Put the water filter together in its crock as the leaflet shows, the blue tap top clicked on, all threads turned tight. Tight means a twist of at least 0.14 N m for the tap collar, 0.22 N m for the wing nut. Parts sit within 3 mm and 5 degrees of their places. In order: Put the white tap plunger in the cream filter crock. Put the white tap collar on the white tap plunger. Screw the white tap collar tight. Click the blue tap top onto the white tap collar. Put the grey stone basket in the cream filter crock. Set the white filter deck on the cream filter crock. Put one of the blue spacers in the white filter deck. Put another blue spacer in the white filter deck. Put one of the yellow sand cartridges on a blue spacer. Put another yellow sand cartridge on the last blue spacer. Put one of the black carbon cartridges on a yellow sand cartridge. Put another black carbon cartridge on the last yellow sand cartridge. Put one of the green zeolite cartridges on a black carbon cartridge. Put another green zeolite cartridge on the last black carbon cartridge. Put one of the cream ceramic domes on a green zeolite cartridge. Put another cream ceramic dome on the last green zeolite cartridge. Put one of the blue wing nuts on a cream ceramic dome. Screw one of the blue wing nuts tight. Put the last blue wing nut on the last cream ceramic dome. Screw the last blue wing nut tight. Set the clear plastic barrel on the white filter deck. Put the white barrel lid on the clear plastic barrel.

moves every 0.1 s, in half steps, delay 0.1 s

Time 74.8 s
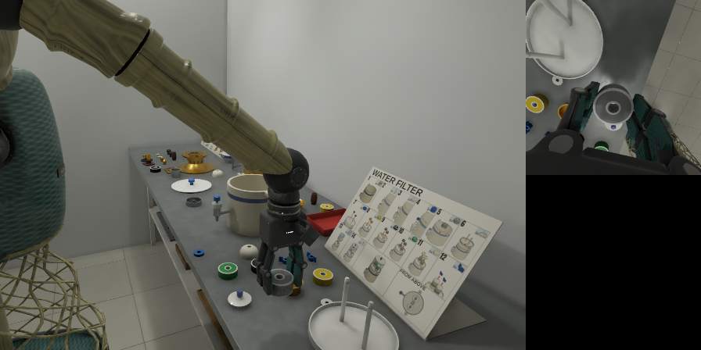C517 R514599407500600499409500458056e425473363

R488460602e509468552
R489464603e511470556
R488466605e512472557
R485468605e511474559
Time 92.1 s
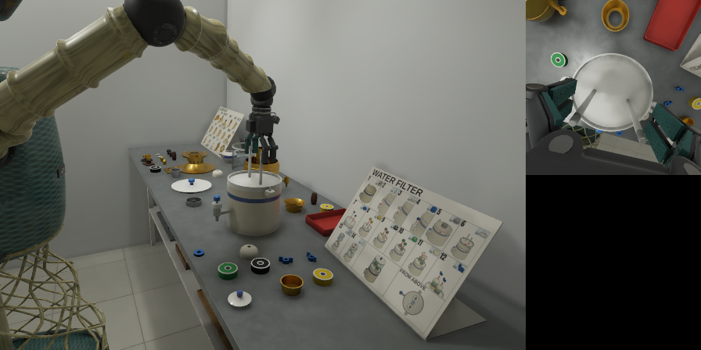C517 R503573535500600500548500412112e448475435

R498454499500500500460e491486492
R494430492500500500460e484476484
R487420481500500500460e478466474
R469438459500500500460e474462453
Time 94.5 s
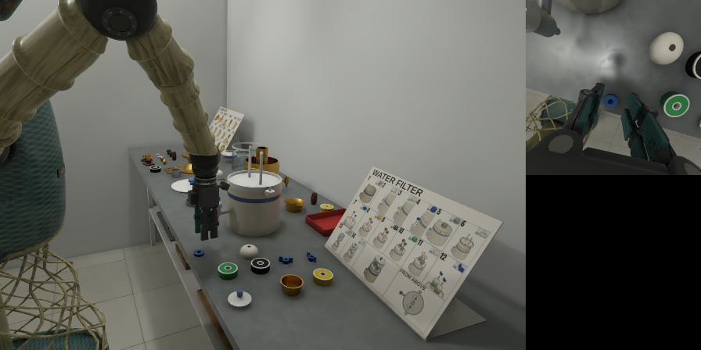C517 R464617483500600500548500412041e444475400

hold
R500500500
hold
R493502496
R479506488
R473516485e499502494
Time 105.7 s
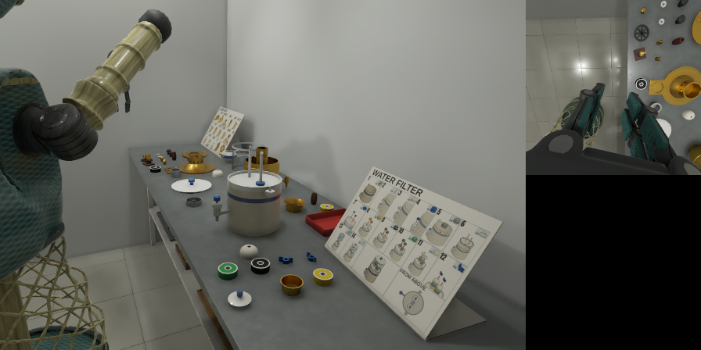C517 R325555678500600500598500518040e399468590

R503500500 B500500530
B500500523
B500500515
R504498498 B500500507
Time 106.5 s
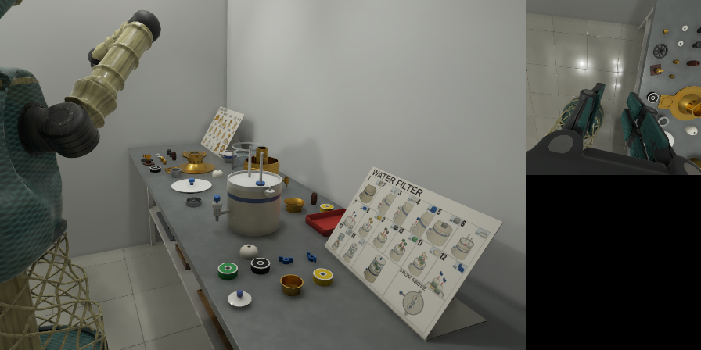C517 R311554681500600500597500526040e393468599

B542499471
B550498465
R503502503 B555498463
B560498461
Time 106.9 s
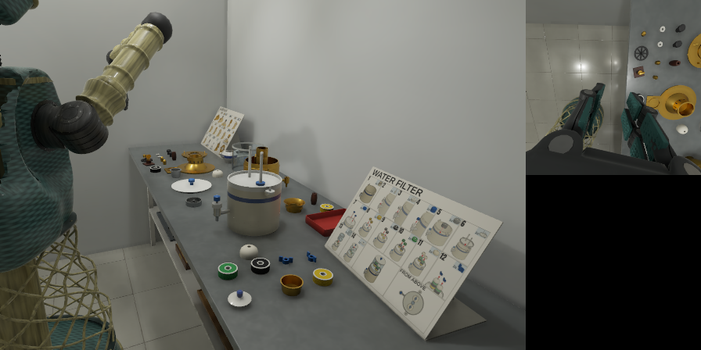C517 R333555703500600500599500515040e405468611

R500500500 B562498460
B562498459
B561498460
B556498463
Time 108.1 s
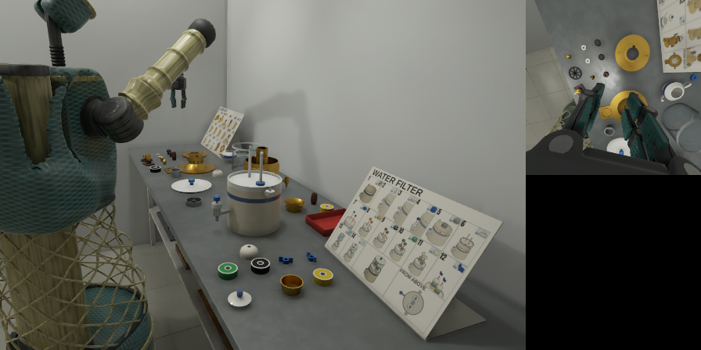C517 R387555740500600500600500493040e437468635

hold
hold
hold
hold
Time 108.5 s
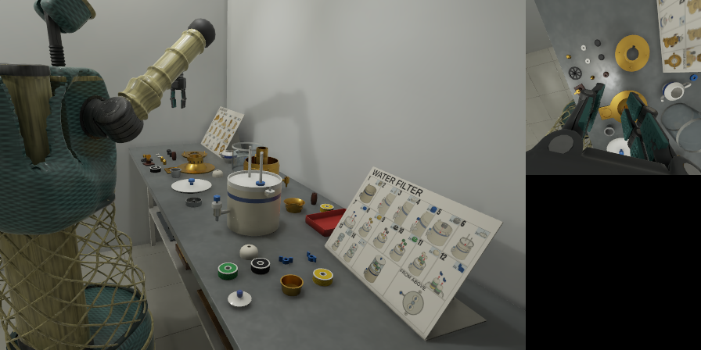C517 R387555740500600500600500493040e437468635

hold
R523504504
R550508508
R579512514500502500500
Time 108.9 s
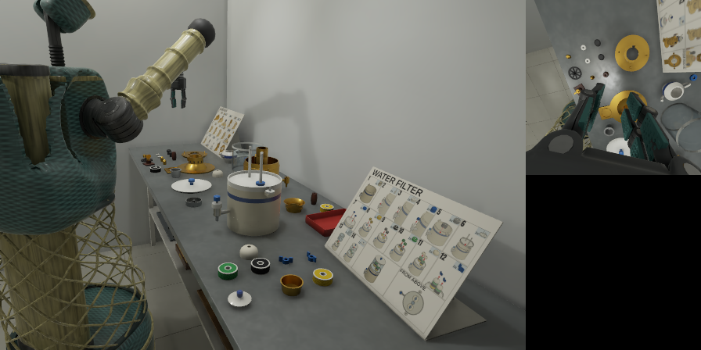C517 R390556741500600500600500493040e439469635

R598516519500504500500e542526493
R607518519500506500500e546532492
R607520519500506500500e542532493
R607520519500506500500e538530495
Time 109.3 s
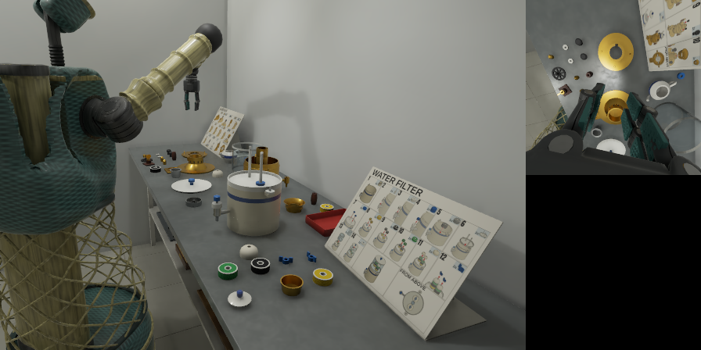C517 R411559745500600500599500490040e448475633

R605520520501506498500e534530497
R607524519501504498500e531534500
R604524519501504498500e527534502
R604524519500506500500e526536503
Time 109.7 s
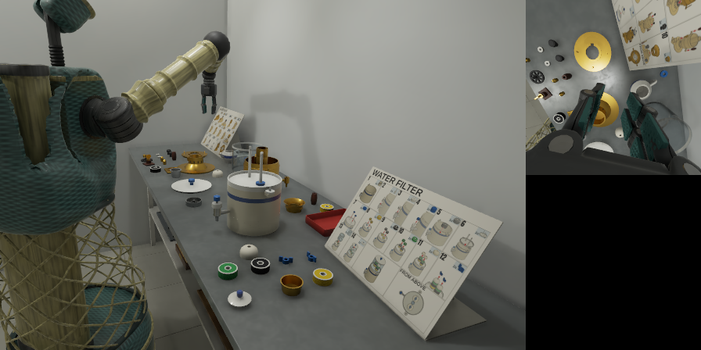C517 R435564749499600500599501487040e455483633

R605526520500506500500e523538506
R604528519501506498500e521540509
R604530519e519544511
R604534519501504498500e516548516
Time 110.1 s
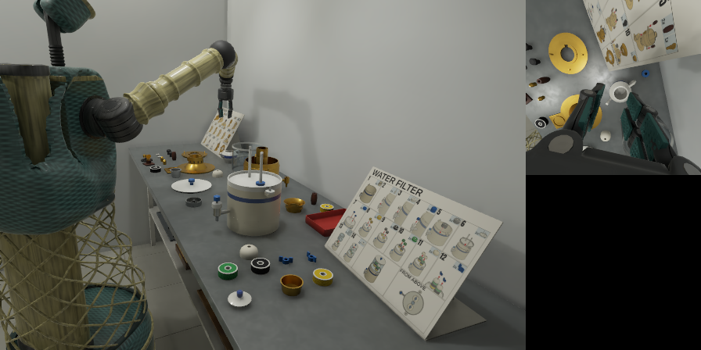C517 R461571753499600500598501482040e460492635

R600536518501506498500e513550522
R597542518501506498500e509554523
R592550517501506498500e507560526
R572560513
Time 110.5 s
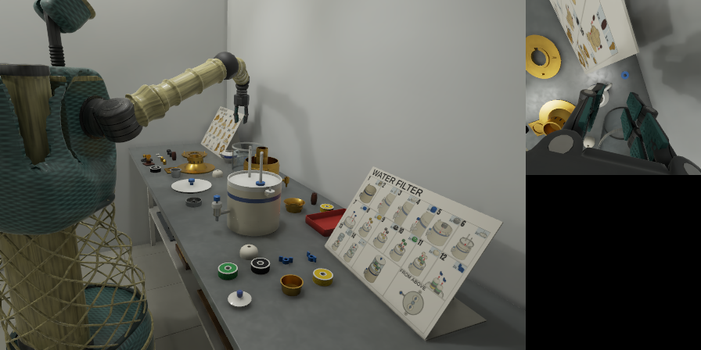C517 R480578757499600500598501479040e462504640

R548572508
R522586505
R505600504
R496606502e507548511
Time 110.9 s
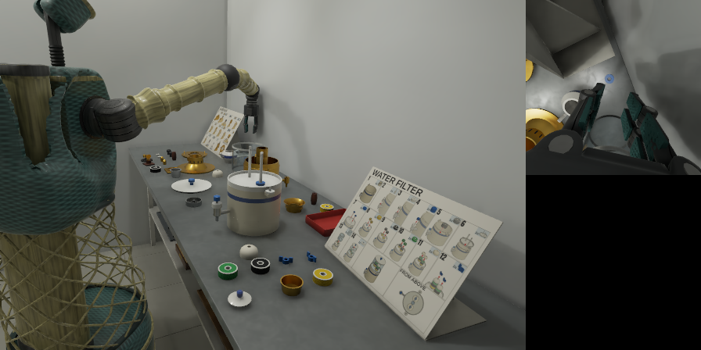C517 R489595758499600500597501478040e463515644

R496604502e507552511
R497582500e505544509
R498556499
R498526499
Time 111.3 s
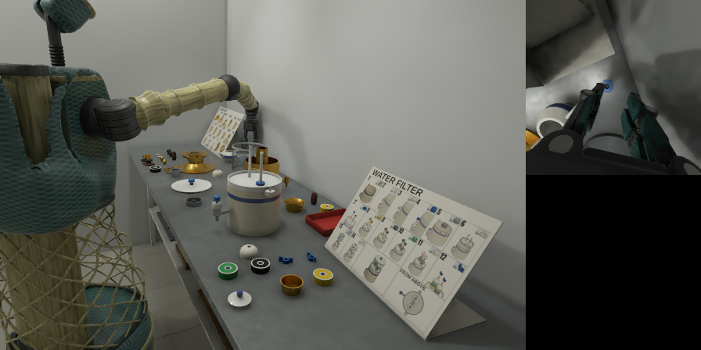C517 R489616759500600500597500478040e464525646

hold
hold
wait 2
R499498502
hold
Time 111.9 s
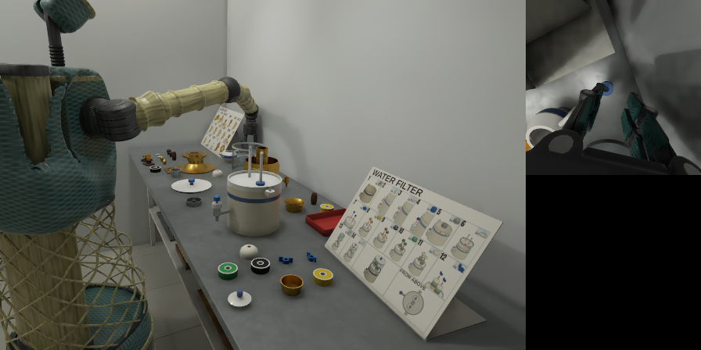C517 R489618758500600500597500478040e464525646

R497498500
hold
hold
hold
R486510504
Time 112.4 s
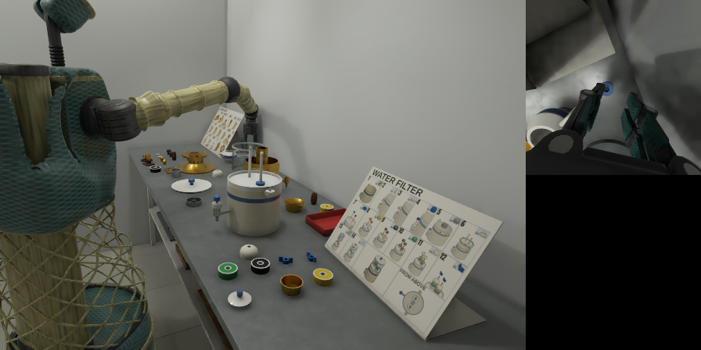C517 R489618758500600500597500478040e464525646

R472524508
R476542506
R490550502
R500550500500502500500
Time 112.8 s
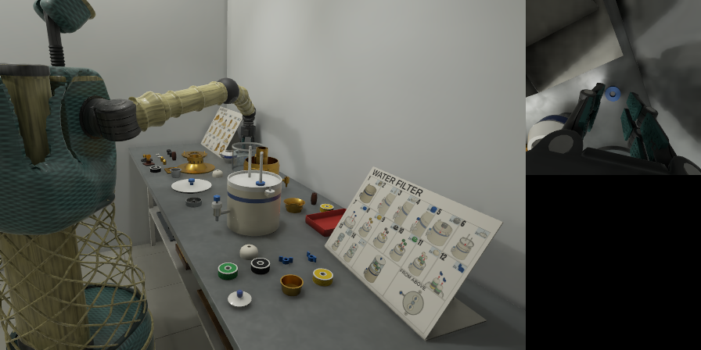C517 R485625760500600500597500478040e462528648

R500542500
R498524499
hold
hold
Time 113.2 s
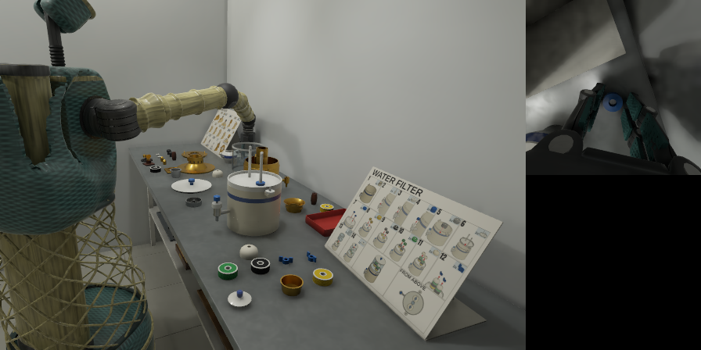C517 R485632760500600500597500477040e462532649

R499498502500500500460
hold
hold
hold
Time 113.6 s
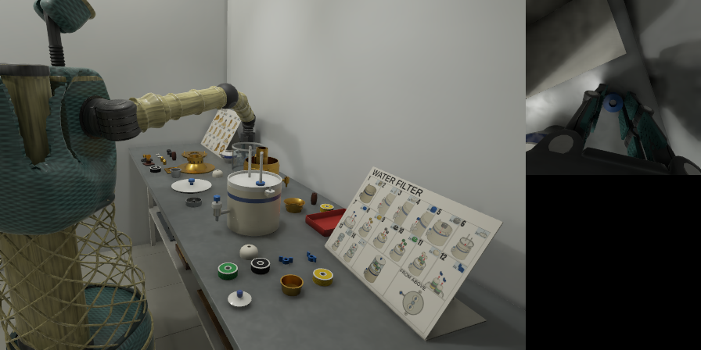C517 R485632760500600500597500477028e461532649

hold
hold
R498474499
R498446499e509472486
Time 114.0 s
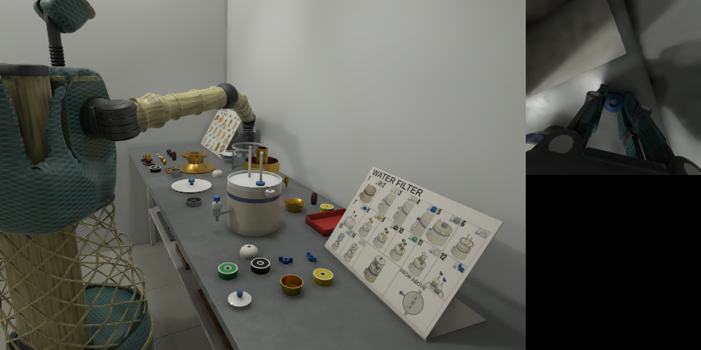C517 R485630760500600500597500477027e462531649

R498414499
R500398500
R500388500
R498390496e500446484
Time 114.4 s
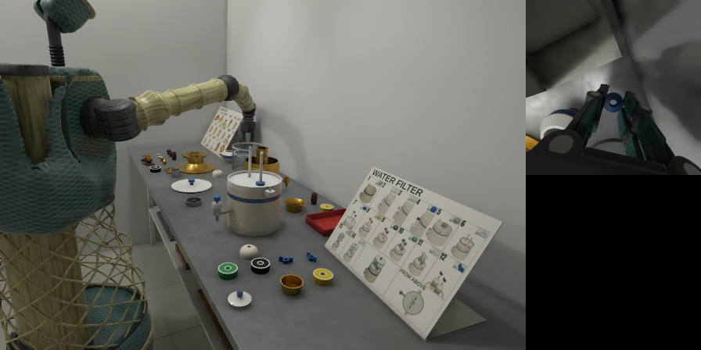C517 R485609760500600501597500477027e462519646

R495400488e505446478
R488410474e513440466
R474420453e524426447
R465426432e530420429
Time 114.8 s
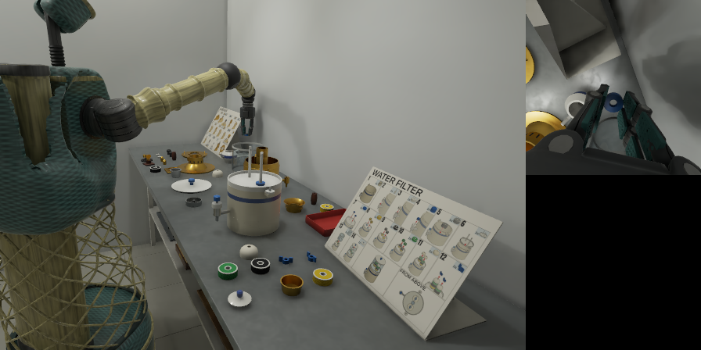C517 R482590754500600500597500477027e466505637

R462432421e534422419
R460438414e532428415
R458444413497498500500e528436417
R456448409e525444417
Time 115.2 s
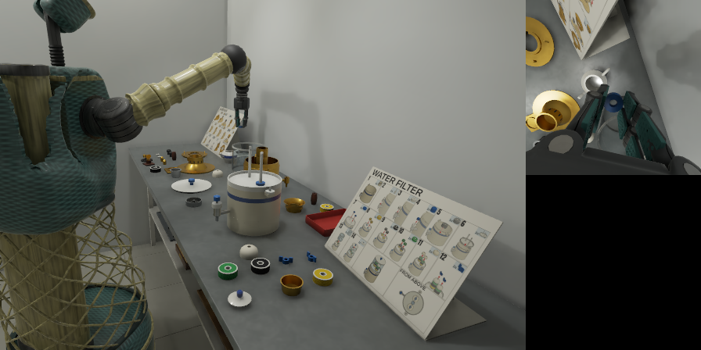C517 R474576736500600501597500477027e472489619

R455448408e524448415
R456452409e519454417
R455454408e517458418
R455458408e517464418
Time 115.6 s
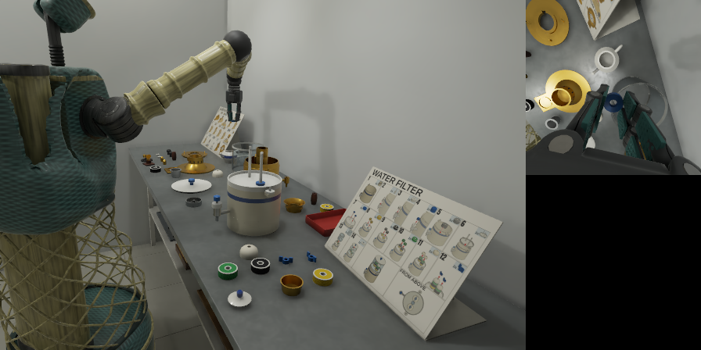C517 R464566716500600501597500478027e477478600

R456460406e515470416
R454462405e514474418
R453464403e512478417
R453466403e511482418
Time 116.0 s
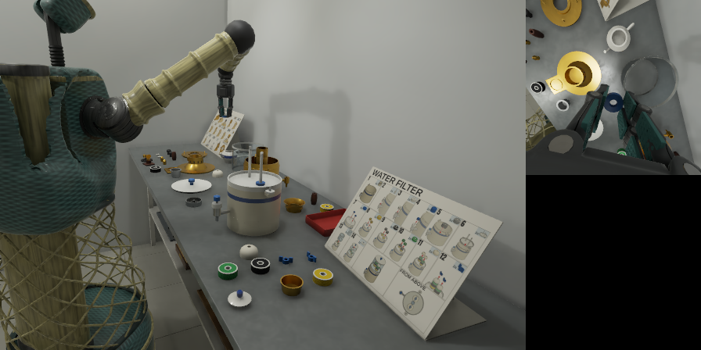C517 R453557693500600501597500478027e480472581

R453474403e513488419
R455480408e513494425
R465494429e511500446
R477508455e507504470
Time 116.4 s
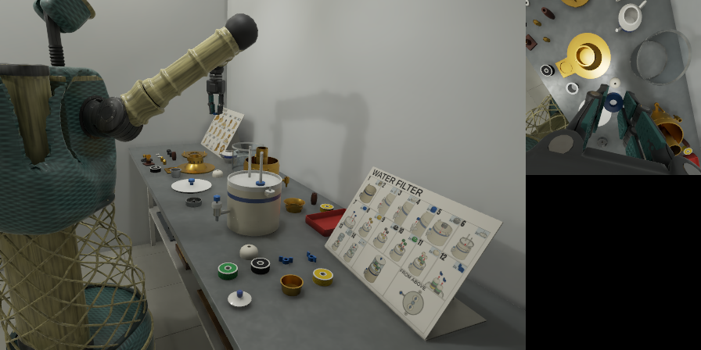C517 R445553677500600501597500478027e483471566

R490510478e503504487
Re501502498
hold
hold
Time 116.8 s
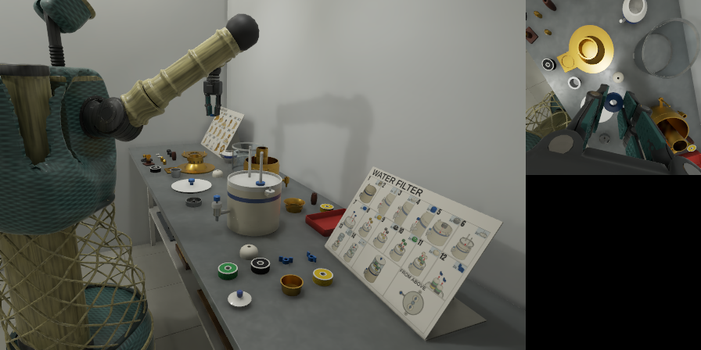C517 R444555674499600500597500478027e484471564

hold
hold
R497502500
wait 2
R500500500
hold
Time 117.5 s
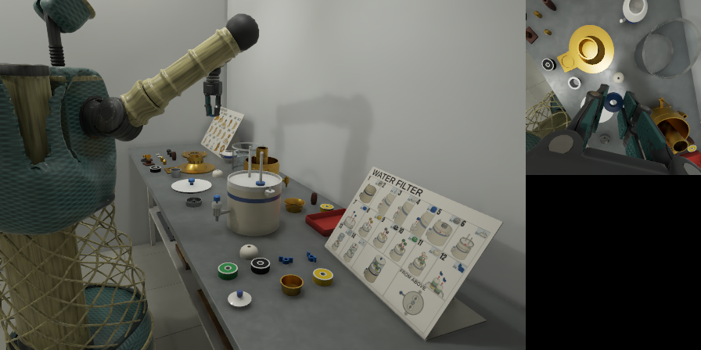C517 R444555674499600500597501478027e484471564

hold
B500500498
B500500490
B501500479
R500498497 B501500469
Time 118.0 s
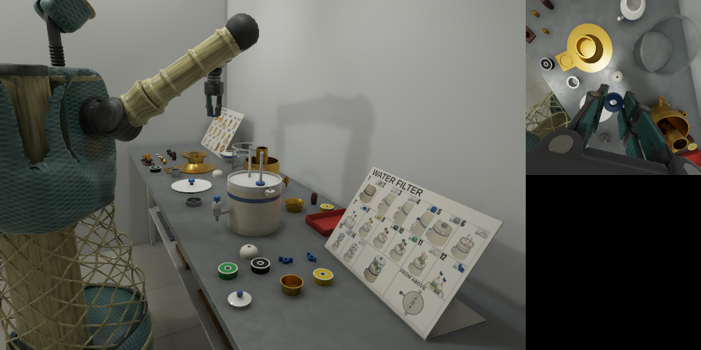C517 R448555671500600500597500475027e484471559

R503498497 B501500459
B501500449
R500498497501502498500 B501500441
B501500433
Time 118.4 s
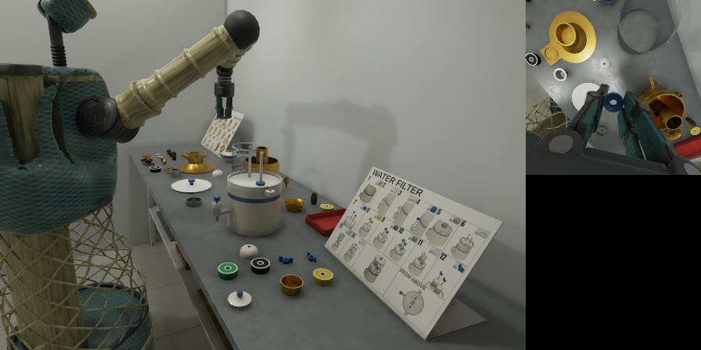C517 R465555651500600500592500460027e483471535

B502500428
B502500424
R500500500 B501500422
B501500421
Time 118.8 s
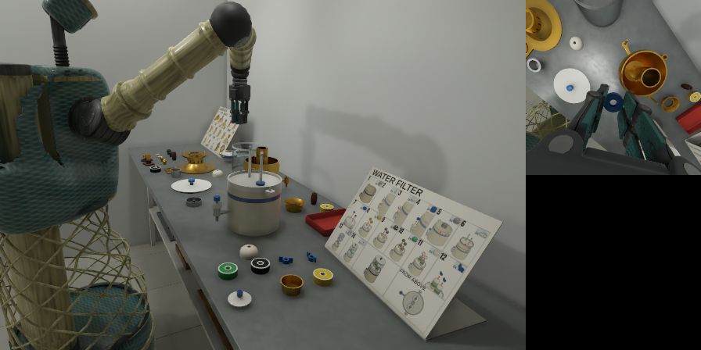C517 R486555611500600500578500438027e476471499

B502500421
B502500423
R499500502 B502500425
B501500432
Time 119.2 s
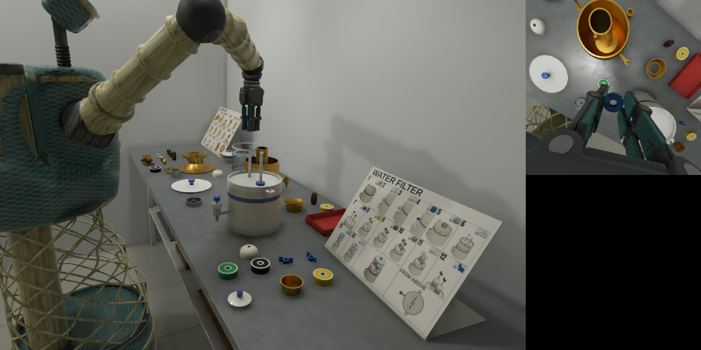C517 R495555577500600500564500423027e460471465

B501500439
R497498503 B501500446
B501500454
R500500503 B501500464
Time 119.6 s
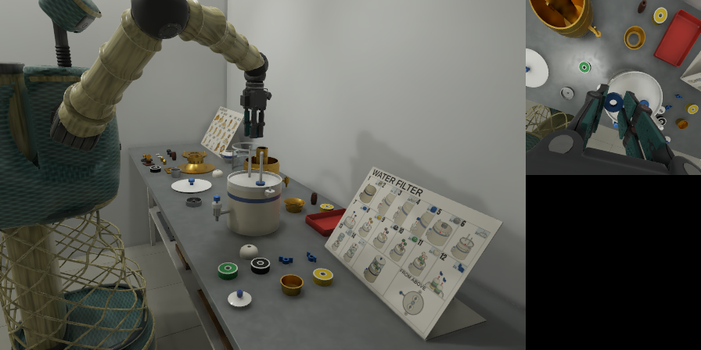C517 R496555549500600500551500414027e444471444

R500500503 B501500475
R501500506 B500500486
R499500507
hold
